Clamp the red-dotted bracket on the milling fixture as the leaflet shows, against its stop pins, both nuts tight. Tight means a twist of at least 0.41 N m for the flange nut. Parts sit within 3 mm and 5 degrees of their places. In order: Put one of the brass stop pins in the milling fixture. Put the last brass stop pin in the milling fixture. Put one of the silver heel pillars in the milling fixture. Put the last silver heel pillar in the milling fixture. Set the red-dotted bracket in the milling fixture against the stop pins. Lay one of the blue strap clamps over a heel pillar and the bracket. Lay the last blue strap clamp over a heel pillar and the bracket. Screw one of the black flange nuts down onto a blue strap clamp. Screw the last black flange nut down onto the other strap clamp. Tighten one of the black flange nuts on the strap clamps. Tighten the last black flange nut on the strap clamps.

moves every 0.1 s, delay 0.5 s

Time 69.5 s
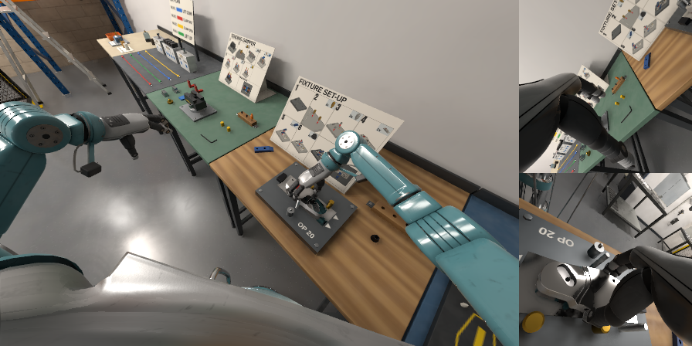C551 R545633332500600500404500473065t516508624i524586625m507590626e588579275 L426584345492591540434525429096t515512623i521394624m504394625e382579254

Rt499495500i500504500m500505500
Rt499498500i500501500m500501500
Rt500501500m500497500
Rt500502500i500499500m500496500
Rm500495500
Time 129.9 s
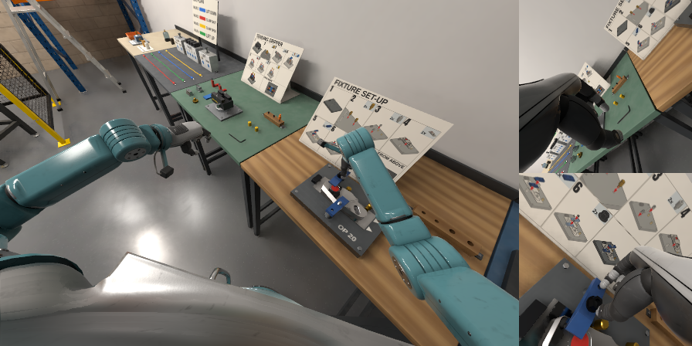C551 R580623351500600499578500563017t502522623i515565625m507544574e582592268 L457596355504591542436534431024t515480624i515426625m506456574e383571274

R531503492i498494499
R524500506t499499500i499491499
R510499521i499498500
R496500527i499500500
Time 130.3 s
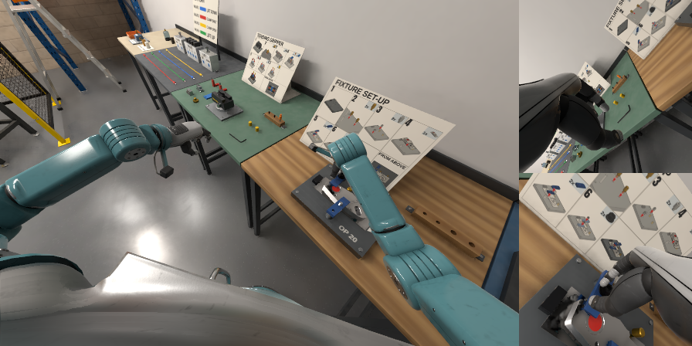C551 R574622345499600502577499564012t518529624i517570626m507544574e581595263 L457597354504591541436534431024t515480624i515426625m506456574e383571273

R484500519e488490517
R475499510t509504500e487495511
R473499499t515507500
R480499487t514509499
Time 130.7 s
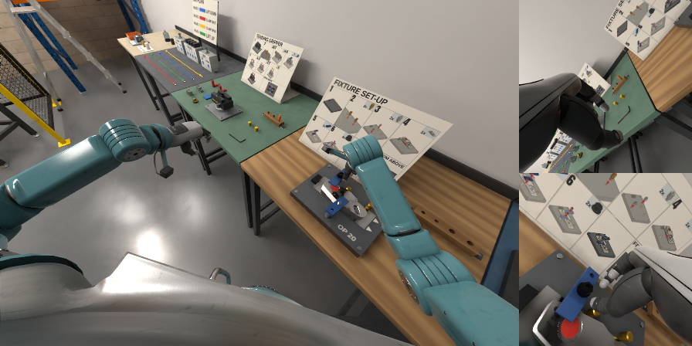C551 R584623346500600500578500563010t516529624i516564625m507544574e585595262 L457596355504591542436534431024t515480624i515426625m506456574e383571274

R495501477t503503500
R510501476t498500500
R522502483
R532503490t498499500i498495499
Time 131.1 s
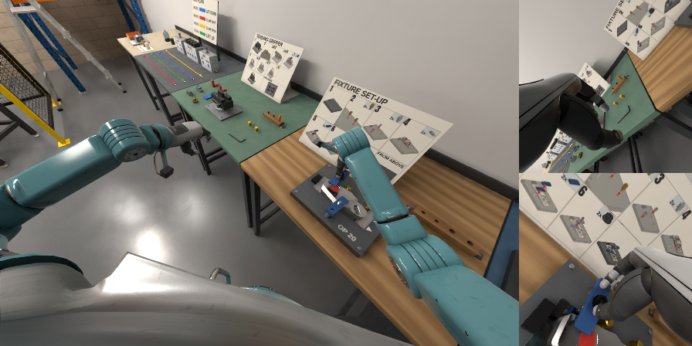C551 R577623351500600500577500563015t511524625i515565625m507544574e581592268 L457596355504591542436534431024t515480624i515426625m506456574e383571273

R528502501i498491498
R514499519i499497499
R497500526i499500500
R485500521
